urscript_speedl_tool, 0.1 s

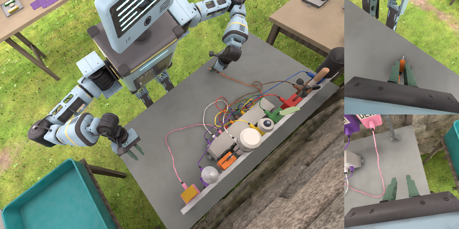R -271 759 150, 31 87 -39, -78 -1 -63, 26. L 111 936 717, -43 87 25, 49 -1 87, 13. Base. Camera 972, -14 90 40, 99 16 0

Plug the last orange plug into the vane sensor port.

speedl(in_tool([0.000, 0.000, 0.000, 0.00, 0.00, 0.00]), a=5) # right
rq_move(195) # right
speedl(in_tool([0.088, -0.077, -0.199, 0.22, -0.02, -0.37]), a=5) # left
rq_move(255) # left
set_base([0.000, 0.000, 0.00])
